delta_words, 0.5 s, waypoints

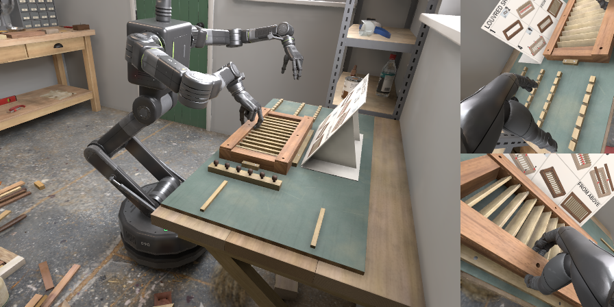R 107 492 1190, -1 100 -2, 91 0 -40, 39, tips 15 18 124, 24 72 125, 7 72 125, -10 42 56, -22 41 51. L 321 370 1581, -1 100 0, -44 0 90, 96, tips 15 12 123, 24 -106 124, 6 -106 125, -10 -40 66, -22 -39 60. Base. Camera 1333, 2 47 88, 100 -5 0

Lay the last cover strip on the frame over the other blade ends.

R down 3 open 6t500497500i500504500m500503500r500500500l501499500 L right 0t500500500i500500500m500500500r500500499l500500500 B500500500
